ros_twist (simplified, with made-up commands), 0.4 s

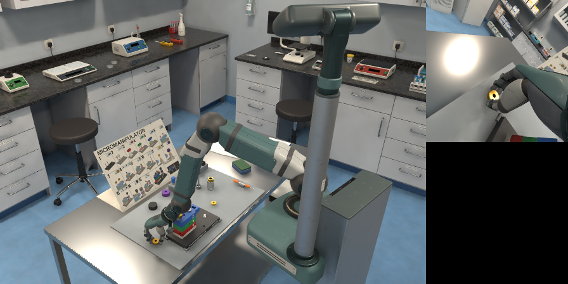R 544 270 25, 0 0 -100, 89 46 0, 21, tips 15 28 125, 24 64 126, 6 65 125. Base. Camera -471 875 1125, 65 -58 -49, -67 -74 0

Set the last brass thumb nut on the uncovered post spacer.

twist: {linear: {x: 0.001, y: -0.001, z: 0.047}, angular: {x: 0.00, y: 0.00, z: 0.00}}
gripper: {position: 0.004}
thumb: {thumb_x: 0.002, thumb_y: 0.016, thumb_z: -0.008}
index: {index_x: -0.002, index_y: -0.007, index_z: -0.004}
middle: {middle_x: 0.000, middle_y: -0.007, middle_z: -0.004}
cmd_vel: {linear: {x: 0.000, y: 0.000}, angular: {z: 0.000}}
